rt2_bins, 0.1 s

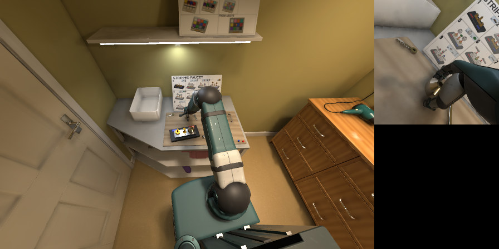R 716 7 22, 0 0 -100, 100 -1 0, 58, tips 15 10 125, 24 83 125, 7 83 125. Base. Head -12 52. Camera 14 157 821, 61 -13 -78, -21 -98 0

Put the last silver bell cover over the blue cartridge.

0 128 128 128 128 128 128 128 128 130 128 128 126 128 128 126 128 128 128 128 128 128
